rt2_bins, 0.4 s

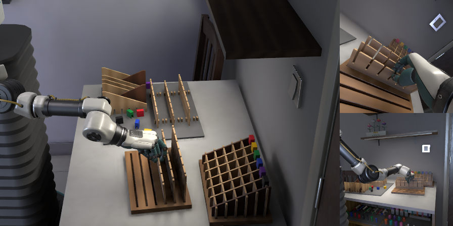R 629 -380 90, 40 5 -92, 91 10 40, 4, tips 16 40 124, 25 58 126, 9 59 127, -10 43 56, -22 42 51. Base. Camera 725 -1686 1067, -3 85 -53, 100 3 -1

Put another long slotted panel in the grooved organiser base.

0 129 133 153 127 134 120 212 127 123 128 127 130 128 126 131 127 128 127 134 128 127 132 128 128 128
